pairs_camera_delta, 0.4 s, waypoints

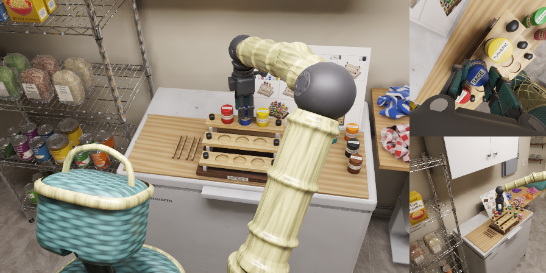R 134 -93 1380, 8 73 68, 13 67 -73, 40. Camera 1077, -8 -73 -68

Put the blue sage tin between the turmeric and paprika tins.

position x=+0 y=+2 z=+2 rotation rx=+0.3 ry=+0.0 rz=+0.4 grip=-4
